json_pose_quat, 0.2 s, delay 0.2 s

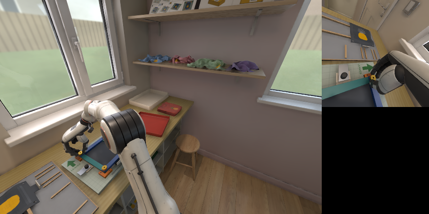R 706 98 866, 1 -1 -100, 40 92 0, 15, tips 22 49 176, 33 86 177, 8 83 176, -14 61 80, -31 59 73. Base. Camera 9 94 1452, 64 -59 -49, -68 -73 0
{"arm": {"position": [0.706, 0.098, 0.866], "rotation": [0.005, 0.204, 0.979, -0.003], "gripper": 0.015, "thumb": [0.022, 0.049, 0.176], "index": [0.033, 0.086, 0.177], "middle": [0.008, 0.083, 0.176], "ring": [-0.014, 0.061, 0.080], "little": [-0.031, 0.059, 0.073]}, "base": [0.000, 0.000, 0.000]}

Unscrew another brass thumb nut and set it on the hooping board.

{"arm": {"position": [0.706, 0.098, 0.864], "rotation": [0.000, -0.104, 0.995, -0.001], "gripper": 0.000, "thumb": [0.025, 0.068, 0.169], "index": [0.031, 0.075, 0.174], "middle": [0.008, 0.077, 0.174], "ring": [-0.014, 0.061, 0.079], "little": [-0.030, 0.059, 0.073]}}
